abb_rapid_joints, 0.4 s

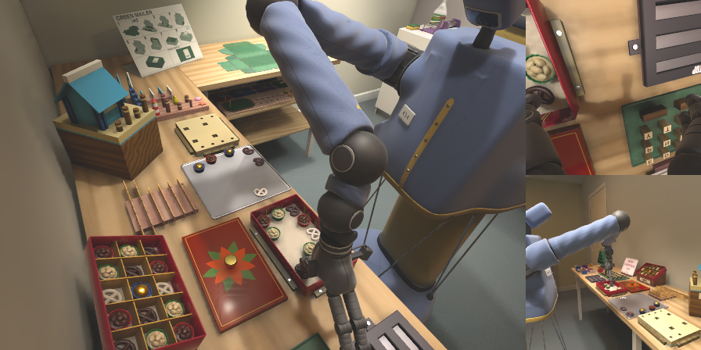R joints 113 -7 -106 97 -57 17 110, 602 357 36, 1 20 -98, 3 98 20, 152, tips 0 -119 157, 15 119 160, -15 118 161. Torso joints 499. Base. Camera 855 599 674, -26 -71 -65, -95 31 5
MoveAbsJ [113.4,-7.1,-105.7,96.9,-57.0,16.9,110.0], vmax, fine, tool0;
g_MoveTo 152.3;
Set_thumb [0.0,-119.3,156.6];
Set_index [15.2,118.6,160.0];
Set_middle [-15.2,118.1,160.5];
Set_torso [499.0];
Set_base [0.0,0.0,0.0];

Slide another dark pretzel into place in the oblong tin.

MoveAbsJ [113.5,-9.1,-106.0,94.3,-56.5,17.7,109.8], vmax, fine, tool0;
Set_thumb [0.0,-118.4,156.6];
Set_index [15.2,118.6,160.6];
Set_middle [-15.2,118.4,160.3];
